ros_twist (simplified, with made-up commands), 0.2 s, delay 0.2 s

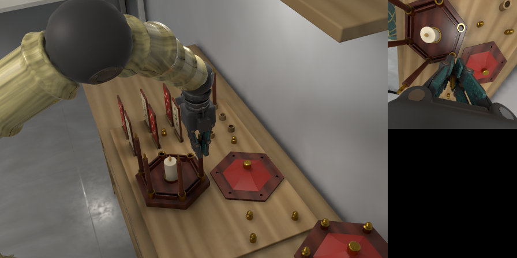R 758 -251 166, -1 -1 -100, 97 -24 0, 8. Base. Camera 274 -974 974, 41 64 -65, 81 -58 -5

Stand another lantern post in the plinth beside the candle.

twist: {linear: {x: -0.004, y: -0.001, z: -0.013}, angular: {x: 0.00, y: 0.00, z: 0.00}}
gripper: {position: 0.000}
cmd_vel: {linear: {x: 0.000, y: 0.000}, angular: {z: 0.00}}
